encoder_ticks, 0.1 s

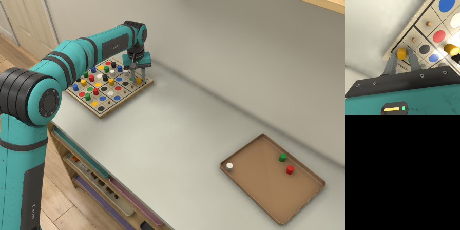R joints -42 27 82 0 71 -32, 687 572 41, 0 0 -100, -96 27 0, 30. Camera 364 -394 886, 31 61 -73, 89 -45 0
1565,2359,2981,2047,2852,1687,30

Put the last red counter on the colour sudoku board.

1570,2350,2965,2047,2876,1682,30
